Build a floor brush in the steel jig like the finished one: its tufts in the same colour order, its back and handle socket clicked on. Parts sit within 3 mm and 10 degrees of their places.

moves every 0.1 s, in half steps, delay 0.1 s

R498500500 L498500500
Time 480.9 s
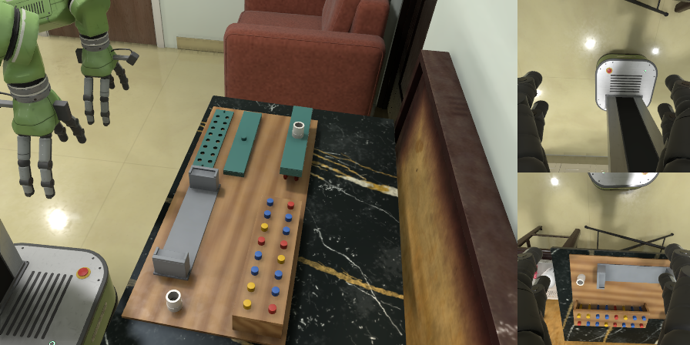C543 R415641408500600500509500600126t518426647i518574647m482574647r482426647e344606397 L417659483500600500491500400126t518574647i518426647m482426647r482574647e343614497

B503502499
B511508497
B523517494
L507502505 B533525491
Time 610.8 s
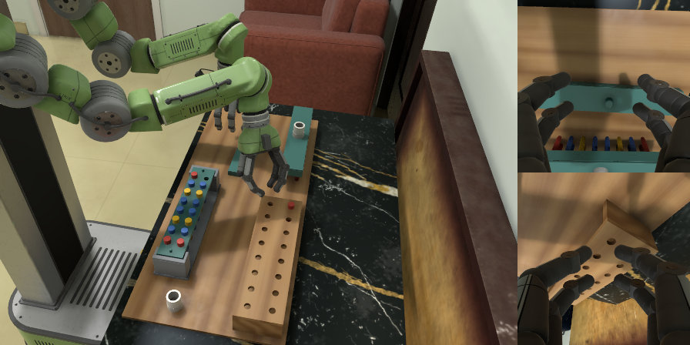C543 R516686440518591462590501544023t518480647i518519647m482519646r482481646e430634439 L488689511500600500517500598071t518543646i518457646m482457646r482543646e415647519

R573504474501488496500
R550512480
R526520488502496498500
R511526496
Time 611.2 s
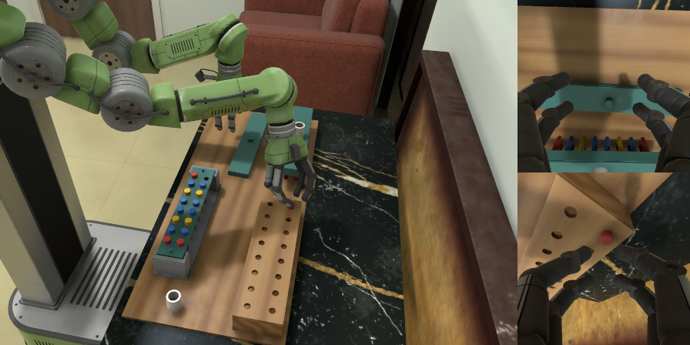C543 R530688435520591463587500549023t518480647i518519647m482519646r482481646e442626438 L489689511500600500517500598071t518543646i518457646m482457646r482543646e414647519

R502528500
R498518500
hold
hold
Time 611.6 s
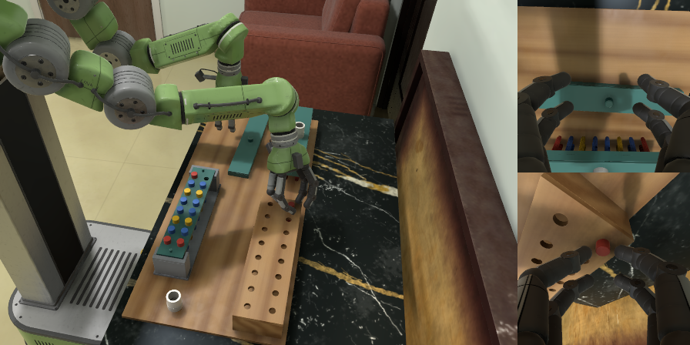C543 R531693435521591464587500550023t518480647i518519647m482519646r482481646e444625438 L488689511500600500517500598071t518543646i518457646m482457646r482543646e414647519

hold
R496500499t500505500i500494500m500496500r500505500 L500500498500506500500
R496502499 L504502499500516500500
Rt500505500i500494500m500496500 L506502499500526498500
Rt500504500i500496500m500496500r500504500 L508502499500532498500
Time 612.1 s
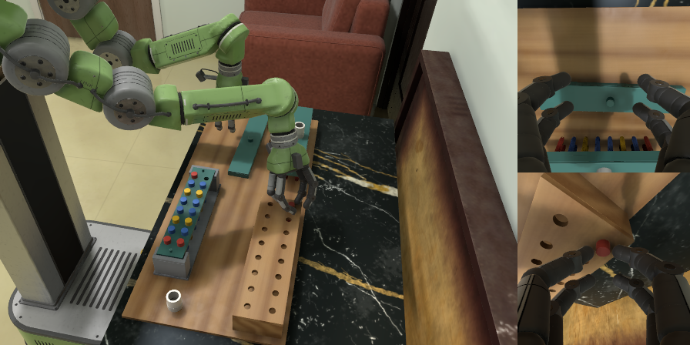C543 R531694435521591464587500550016t518484647i518516647m482517646r482483647e443625438 L489690511500600500523500597071t518543646i518457646m482457646r482543646e415647518

Rt500502499i500497498m500498499r500502499 L510504500500536500500
R498494500t500505498i500492497m500494498r500506498 L510504500500536500500
R498474500t500507497i500489495m500492497r500508497 L510504500500536500500
R496446499r500507497 L510504500500538500500
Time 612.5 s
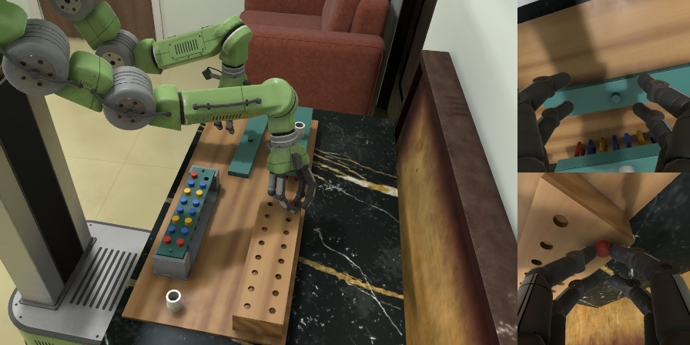C543 R531693435521591464587500550013t518485647i518514647m482513646r482487646e443625438 L492691511500600500547500588071t518543646i518457646m482457646r482543646e417647518

R496418497t500507497i500489496m500495498r500506498 L510502500500538498500
R492406501 L510504500500536498500
R462434512 L510504500500536500500
R429472525 L510504500500536500500
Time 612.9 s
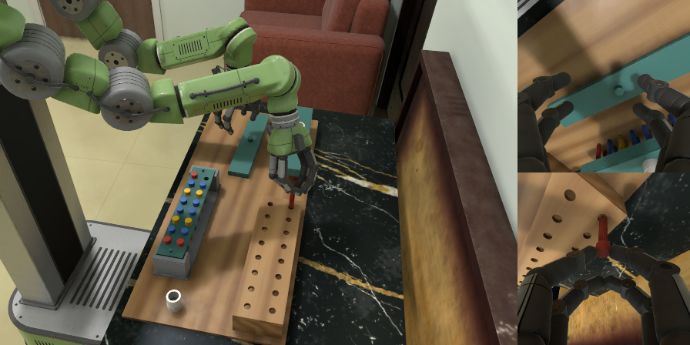C543 R530678435522591464587499550011t518486646i518513646m482508644r482494644e442625438 L494692511500600500570500571071t518543646i518457646m482457646r482543646e419646518

R412492532 L508504499500536500500
R407498535 L508504499500536498500
R407500537 L510504500500536498500
R405500535 L510504500500536500500
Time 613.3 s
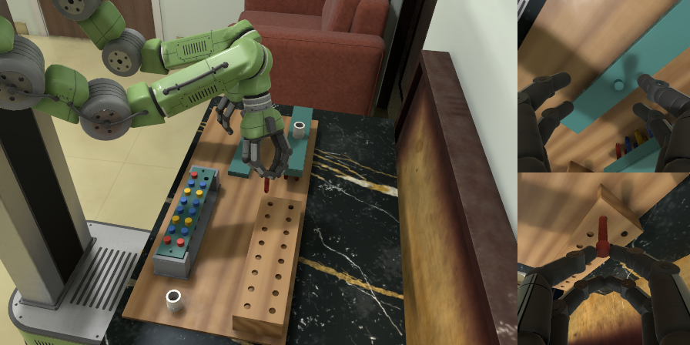C543 R513674442522591464586499550011t518486646i518513646m482508644r482494644e428633438 L497693511500600500587500549071t518543646i518457646m482457646r482543646e421645518

R405502535 L510504500500538500500
R407502535 L508502499500538498500
R407502535 L506504499500536498500
R412502532 L506504499500536500500
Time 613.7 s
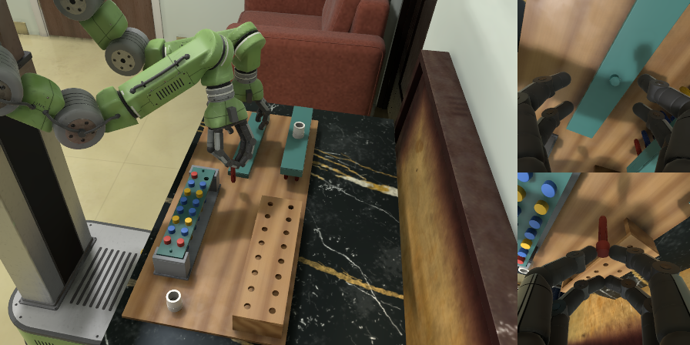C543 R493674450522591464586499550011t518486646i518513646m482508644r482494644e414639438 L499695511500600500598500522071t518543646i518457646m482457646r482543646e423645518

R435512524 L506502501500536500500
R461520516 L506504501500536498500
R481514507 L506506499500536500500
L504510499502532500500
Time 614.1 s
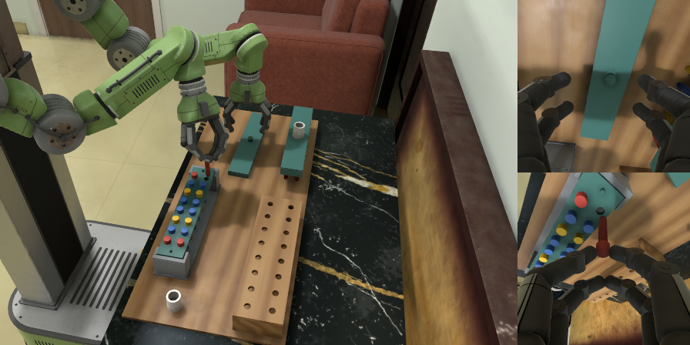C543 R479676455522591464587499550011t518486646i518513646m482508644r482494644e404641436 L501696511500600500600500494071t518543646i518457646m482457646r482543646e425644518

L508524499500520498500
R498500498 L510538500
L508528499
hold
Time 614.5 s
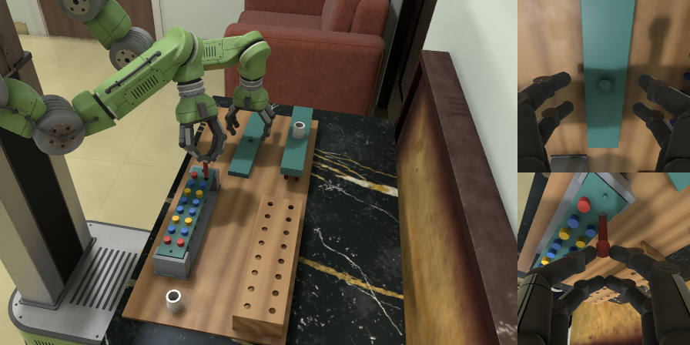C543 R478677455521591464587500550011t518486646i518513646m482508644r482494644e404642436 L503701511500600500598500478071t518543646i518457646m482457646r482543646e426644518

hold
hold
hold
hold
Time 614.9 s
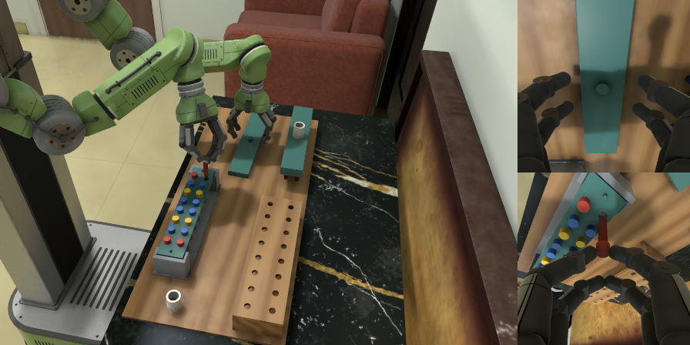C543 R478677455521591464587500550011t518486646i518513646m482508644r482494644e404642436 L504703511500600500598499478071t518543646i518457646m482457646r482543646e426644518

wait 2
R496506501 L496514499
R496516501 L496530499502502500500
R498526500 L496530499
R500534500 L496520499500500500500
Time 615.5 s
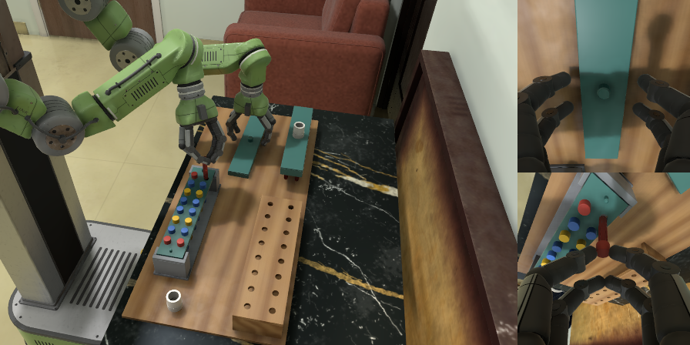C543 R478679455521591463587500550011t518486646i518513646m482508644r482494644e404642436 L503706511500600500598500478071t518543646i518457646m482457646r482543646e426645518

R500542498 L498508500
R498544498 L498502500
R498536500
R496526499
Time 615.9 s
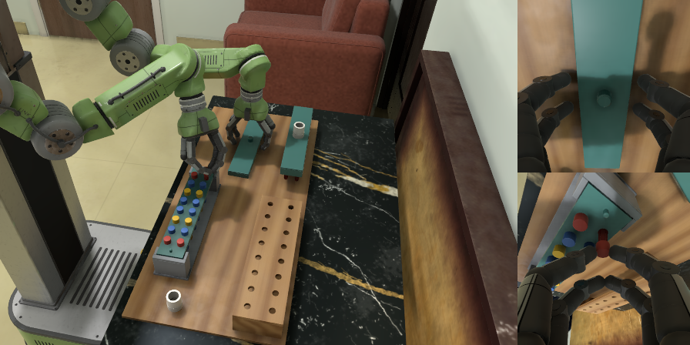C543 R478688455521591463587500550011t518486646i518513646m482508644r482494644e403644435 L503709511500600500598500478071t518543646i518457646m482457646r482543646e426645518

R496514499
R498504500
hold
hold
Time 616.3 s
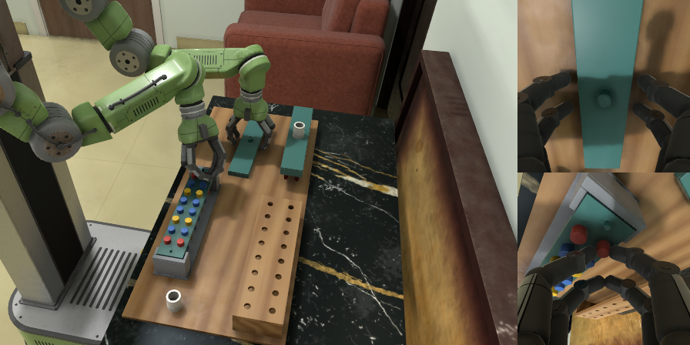C543 R478692455521591464587500550011t518486646i518513646m482508644r482494644e402645435 L503709511500600500598500478071t518543646i518457646m482457646r482543646e426645518

R498500498t500506498i500492497r500501499 L500502500t500497500i500503500m500503500r500497500
R498502498t500502499i500497499m500499500r500501500 L500504498t500491500i500509500m500509500r500491500
Rt500499500i500501500m500501500r500499500 Lt500488500i500512500m500512500r500488500
Rt500499500i500501500m500502500r500499500 Lt500497500i500504500m500504500r500496500
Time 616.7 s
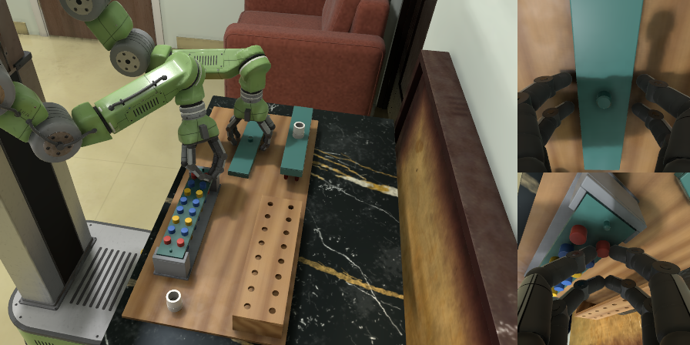C543 R478692455521591464587500550012t518486646i518513646m482508644r482494644e402645435 L503710511500600500598500478065t518540646i518459646m482459646r482541646e426645518

R498498500t500498500i500502500m500502500r500498500 Lt500491499i500514498m500514498r500486498
R498492500t500497500i500502500m500503500r500497500 Lt500483496i500526493m500526493r500475493
R498472500t500496500i500504500m500504500r500496500 L498498500t500476493i500534489m500534489r500466489
R497456495500498500500t500498500i500504500m500506501r500493501 L498496500m500532490
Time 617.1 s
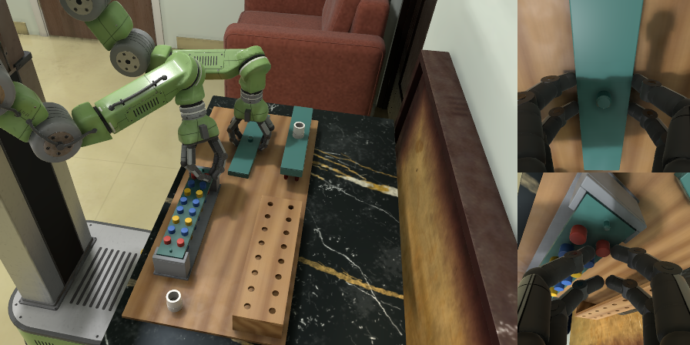C543 R478691455521591464587500550016t518483646i518516647m482510644r482492644e402645435 L503710511500600500598500478053t518535646i518466646m482466646r482535646e426645518

R491460478500492500500t500499500m500506502r500492502 L498484500i500532490
R485474455498486500500m500506502r500492502 L498468500t500478494r500468490
R476488427498476500500t500499500 L498450500
R471500408500470500500m500503501r500497501 L498436498
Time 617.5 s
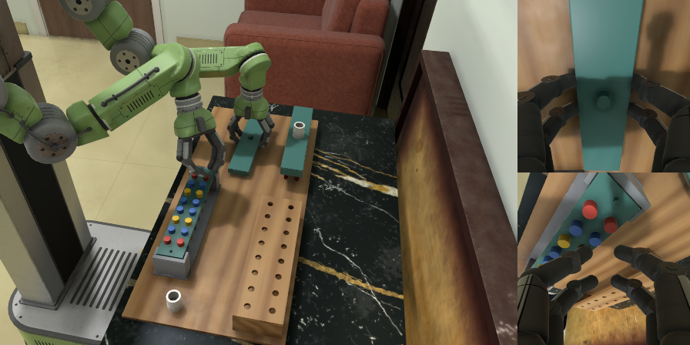C543 R477684451523591465583500555022t518481646i518519647m482516645r482484645e399645432 L503707512500600500598500478052t518534646i518466646m482466646r482534646e426645518

R468504399500466500500m500502501r500498501 L496426497
R468504401498466500500 L495422493
R468504401498466500500 L488436474
R468504401498466500500 L478456450500498502500
